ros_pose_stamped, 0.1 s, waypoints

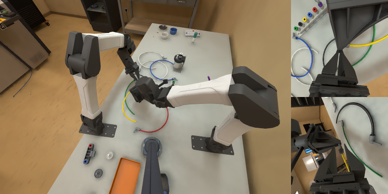R 320 97 106, 60 61 -52, -30 -43 -85, 28. L 339 113 99, -25 -44 -86, -53 81 -26, 5. Camera -74 12 599, 53 8 -85, 14 -99 -1
right_pose: {position: {x: 0.3199, y: 0.0975, z: 0.1063}, orientation: {x: -0.822, y: 0.295, z: -0.204, w: 0.443}}
right_gripper: {position: 0.0278}
left_pose: {position: {x: 0.3389, y: 0.1127, z: 0.0988}, orientation: {x: 0.247, y: -0.933, z: 0.186, w: 0.186}}
left_gripper: {position: 0.0050}

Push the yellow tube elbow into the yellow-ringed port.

right_pose: {position: {x: 0.3200, y: 0.0973, z: 0.1063}, orientation: {x: -0.823, y: 0.296, z: -0.206, w: 0.440}}
right_gripper: {position: 0.0148}
left_pose: {position: {x: 0.3394, y: 0.1130, z: 0.0990}, orientation: {x: 0.247, y: -0.933, z: 0.187, w: 0.185}}
left_gripper: {position: 0.0000}
